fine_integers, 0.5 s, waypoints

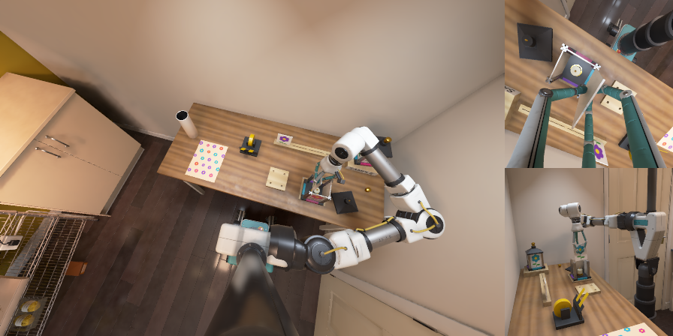R 360 -266 1063, -9 0 -100, 9 100 0, 0, tips 0 -9 199, 5 3 199, -4 3 199. Base. Camera 54 1 1870, 35 7 -93, 19 -98 -1
36047,-26583,106252,-1447,-30480,-7,33,0,-933,19886,470,257,19901,-433,253,19900,0,0,0

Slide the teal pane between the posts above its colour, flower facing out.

36063,-26226,105095,-1455,-30250,186,51,0,-202,19642,-465,-286,19495,451,-286,19514,7,55,2
